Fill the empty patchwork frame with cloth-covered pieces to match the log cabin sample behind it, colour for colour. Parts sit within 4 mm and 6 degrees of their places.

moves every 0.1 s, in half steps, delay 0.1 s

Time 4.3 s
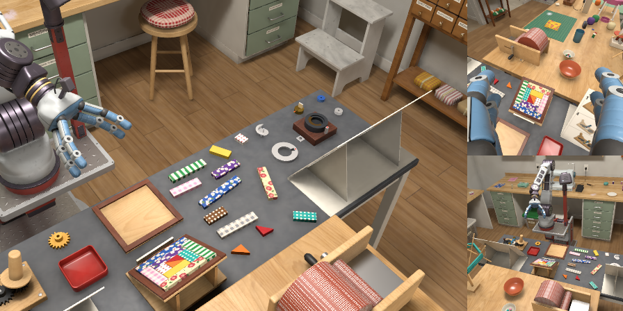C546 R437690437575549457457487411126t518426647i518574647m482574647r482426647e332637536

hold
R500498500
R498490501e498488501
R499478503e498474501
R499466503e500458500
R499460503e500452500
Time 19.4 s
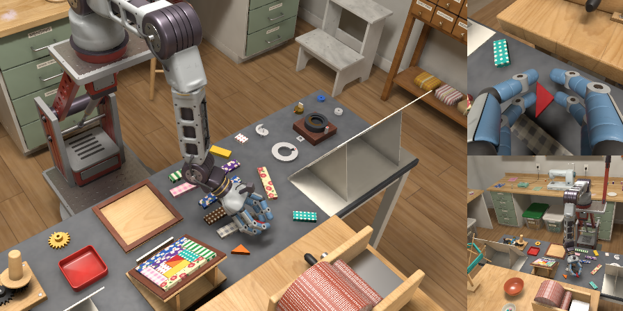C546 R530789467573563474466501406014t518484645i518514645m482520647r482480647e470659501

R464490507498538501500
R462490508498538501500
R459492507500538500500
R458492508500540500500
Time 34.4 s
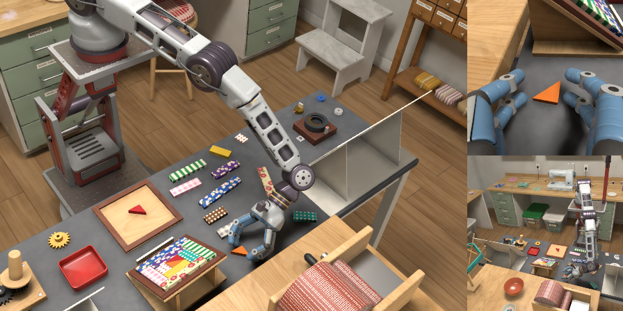C546 R518795448442556440428500570052t518466647i518534646m482534646r482466647e492700525

Rt500509500i500492500m500492500r500509500
Rt500506500i500489500m500490500r500511500
Rt500506500i500495500m500495500r500505500
Rt500504500i500495500m500501500r500500499
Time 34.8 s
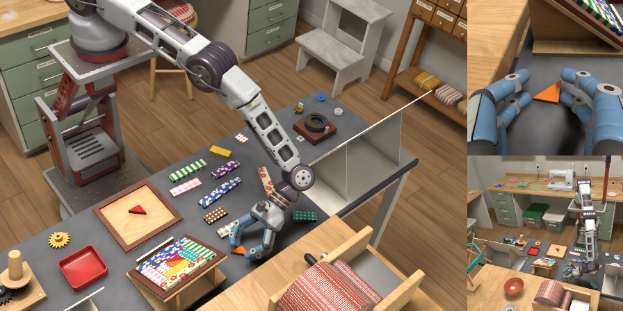C546 R517795448442556440428500569036t518474647i518526646m482527647r482474647e492700525

Rt500503499i500498499m500495499r500505498
Ri500498499r500506498
Rt500502499i500497499m500493498r500507499
R500498500m500493499
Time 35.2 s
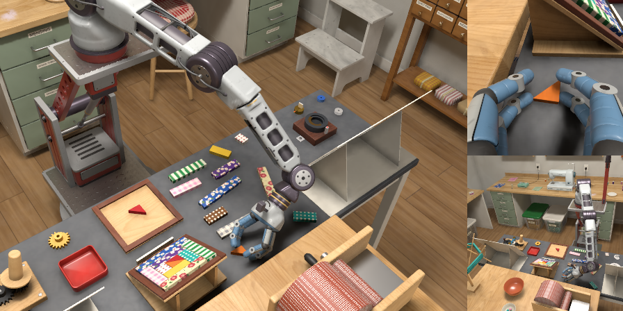C546 R518795448442556440428500569028t518478646i518522646m482527647r482475646e492700525

hold
Ri500499500
hold
R500498500
R499486507500498500500
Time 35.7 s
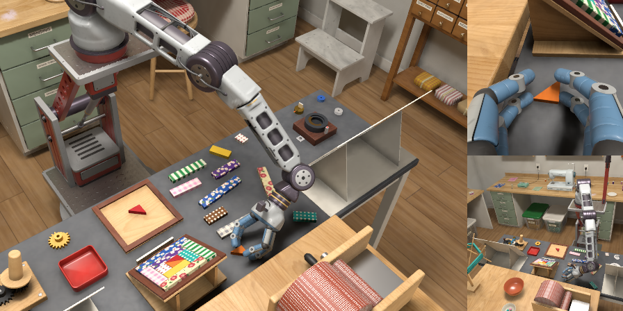C546 R518795448442556440428500569024t518480646i518520645m482526647r482475647e492700525

R496472517500494500500
R491470524500482500500
R483478527500470500500
R477484528500464500500
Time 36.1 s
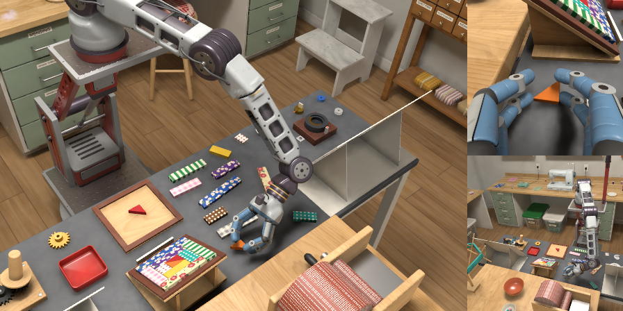C546 R517790451446556436424500565024t518480646i518520645m482526647r482475647e495688526

R475486528500462500500
R473488527501462502500
R470490526501462502500
R466492526500462500500
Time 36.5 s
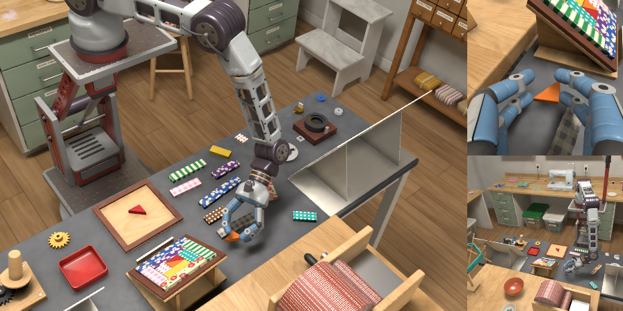C546 R512787456466555424409500541024t518480646i518520645m482526647r482475647e495669527

R463492525500462500500
R464494522500462500500
R464494522500462500500
R461494521500462500500
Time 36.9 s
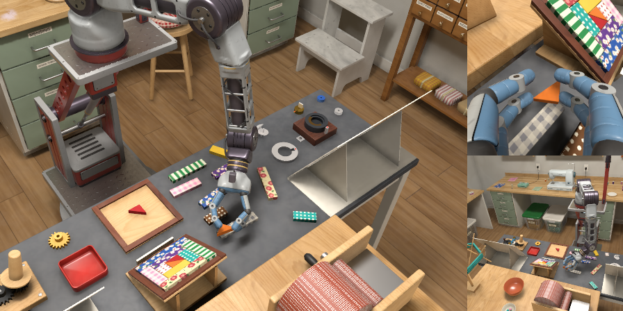C546 R505785461489555418401500513024t518480646i518520645m482526647r482475647e493659526

R459494522500460500500
R459496520500460500500
R459496520498462501500
R458498518498462501500
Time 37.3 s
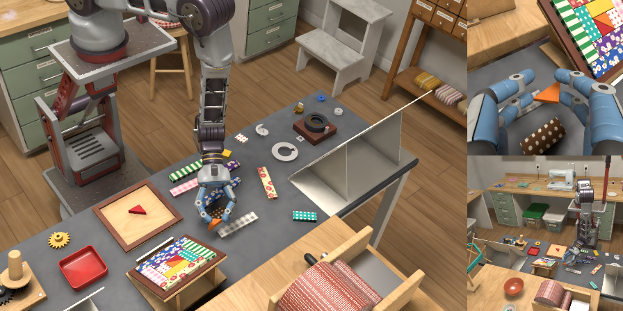C546 R497784466513556418401500484024t518480646i518520645m482526647r482475647e487655519

R457498517500460500500
R456498515500460500500
R456498515500460500500
R456498515500460500500
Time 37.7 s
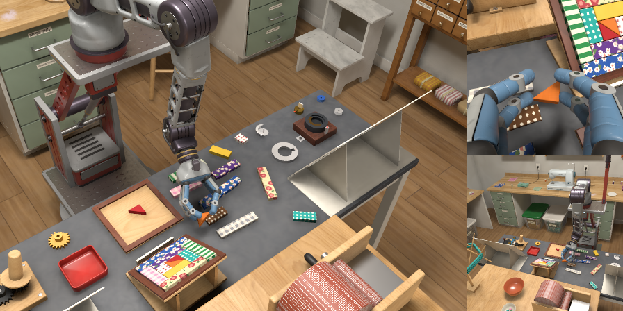C546 R489783471535556425410499457024t518480646i518520645m482526647r482475647e476655507

R454498514500460500500
R455500511500460500500
R455500511500460500500
R455500511500460500500
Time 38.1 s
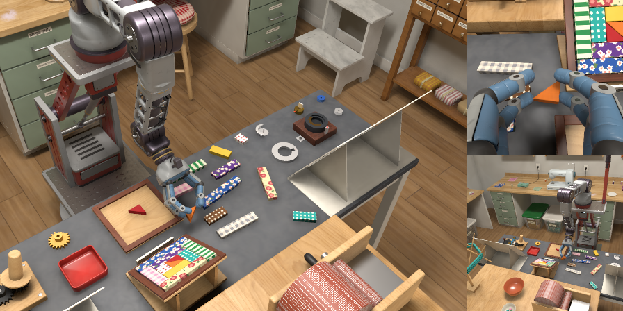C546 R480783474555556438425500433024t518480646i518520645m482526647r482475647e457656492

R454500509500460500500
R455500507500460500500
R456502504500460500500
R456502504500460500500
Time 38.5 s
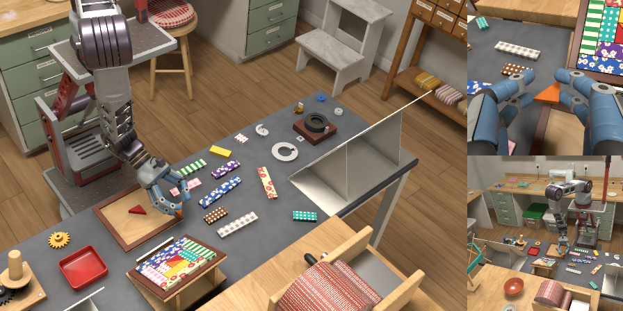C546 R471783478571556456447500415024t518480646i518520645m482526647r482475647e433656483

R455502502498460501500
R457502501498460501500
R459502501501460502500
R461502500501460502500
